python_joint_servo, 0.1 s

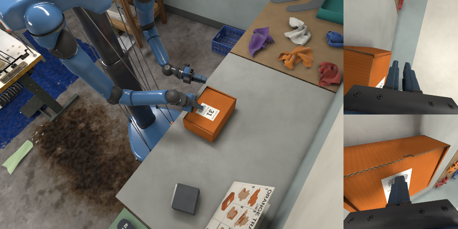R joints -39 8 91 17 -65 17, 452 158 941, 25 54 -80, -39 82 43, 0. L joints -20 -38 110 -96 -46 18, 365 284 992, 88 45 -14, 12 6 99, 14. Torso joints 802. Base. Camera 957 -293 2030, -46 24 -85, 66 73 -15
right.servo_j([-0.675, 0.133, 1.581, 0.295, -1.141, 0.295])
right.gripper.move(0.000)
left.servo_j([-0.341, -0.668, 1.920, -1.684, -0.808, 0.307])
left.gripper.move(0.014)
torso.move(0.802)
base.move(0.000, 0.000, 0.000)

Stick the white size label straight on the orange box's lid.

right.servo_j([-0.666, 0.115, 1.727, 0.286, -1.262, 0.324])
right.gripper.move(0.040)
left.servo_j([-0.342, -0.710, 2.017, -1.628, -0.804, 0.233])
left.gripper.move(0.054)
